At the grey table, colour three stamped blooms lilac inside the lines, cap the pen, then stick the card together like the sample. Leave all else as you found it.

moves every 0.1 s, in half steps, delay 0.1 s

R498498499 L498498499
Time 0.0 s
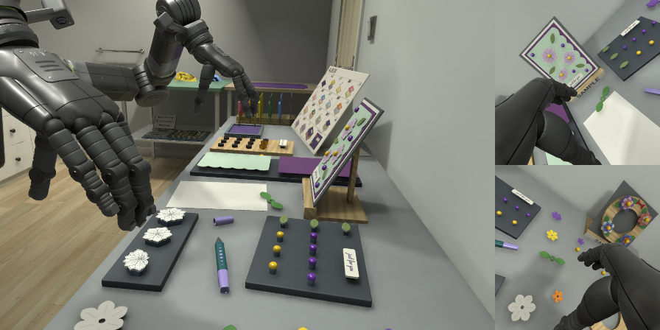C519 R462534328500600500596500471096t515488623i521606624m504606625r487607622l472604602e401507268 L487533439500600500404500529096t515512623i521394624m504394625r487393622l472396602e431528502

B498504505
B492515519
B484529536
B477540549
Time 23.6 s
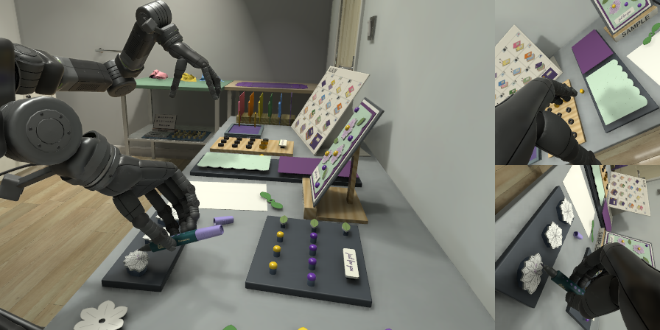C519 R474564362556582488522499598012t515533624i521560625m504561625r488557622l472556609e391518287 L464533496500600500400500507096t515512623i521394624m504394625r487393622l472396602e395528546

R487498491
R487498486
hold
R497498496
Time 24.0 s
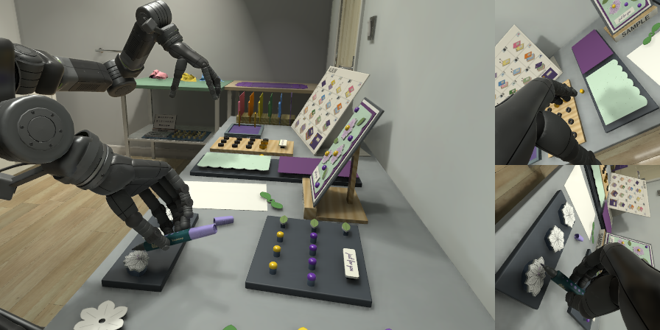C519 R472564361556582488522499598012t515533624i521560625m504561625r488557622l472556609e389518286 L464533496500600500400500507096t515512623i521394624m504394625r487393622l472396602e395528546

hold
hold
R499498497
R499498493
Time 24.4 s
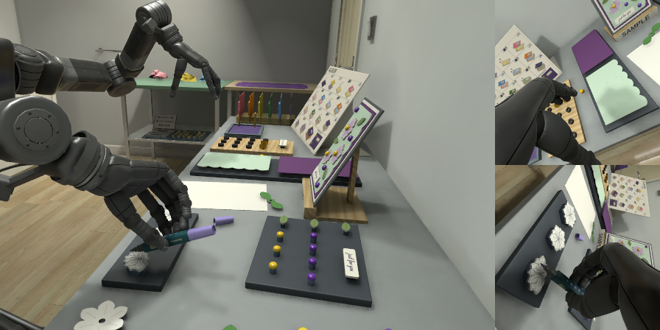C519 R472564361556582488521499598012t515533624i521560625m504561625r488557622l472556609e389518286 L464533496500600500400500507096t515512623i521394624m504394625r487393622l472396602e395528546

R501500489
R501500489
R501500489
R501498489
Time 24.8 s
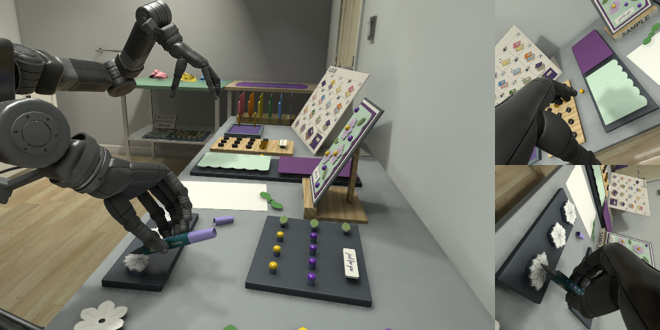C519 R472564359556582488521499598012t515533624i521560625m504561625r488557622l472556609e388518286 L464533496500600500400500507096t515512623i521394624m504394625r487393622l472396602e395528546

hold
hold
R500498496
R501498489
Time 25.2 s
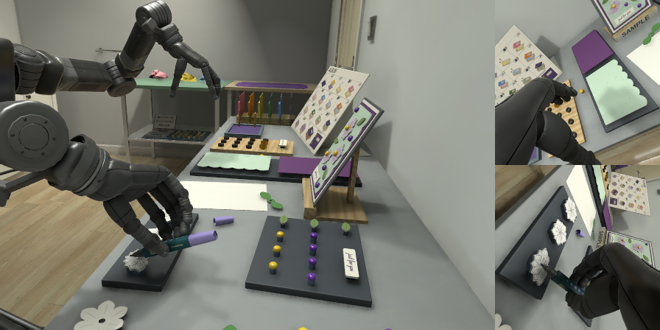C519 R473564358556582488521499598012t515533624i521560625m504561625r488557622l472556609e387518286 L464533496500600500400500507096t515512623i521394624m504394625r487393622l472396602e395528546

R506498485e496492498
R510498485
R504498500
R496498516
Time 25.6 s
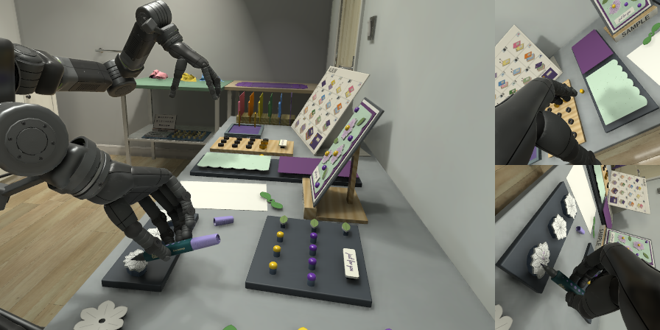C519 R474564356556582488522499598012t515533624i521560625m504561625r488557622l472556609e387517286 L464533496500600500400500507096t515512623i521394624m504394625r487393622l472396602e395528545

R494498520
R497498514
R493498514
R487496516
